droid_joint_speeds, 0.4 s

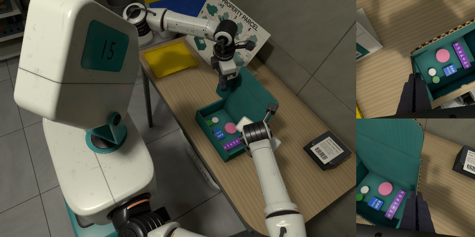R joints 129 43 -117 113 -93 57 54, 543 -139 177, 55 18 -82, 31 -95 0, 2. L joints 115 24 -100 77 -74 87 33, 558 110 186, 17 -6 -98, -32 -95 0, 2. Torso joints 282. Base. Camera 73 -311 891, 30 44 -85, 87 -49 5

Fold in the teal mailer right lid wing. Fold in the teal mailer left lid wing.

[0.04, -0.41, -0.02, 0.13, -0.42, 0.30, 1.28, 1.00, 0.09, -0.05, -0.09, 0.23, -0.13, -0.12, 0.94, 1.00, 0.000, 0.000, 0.000, 0.000]
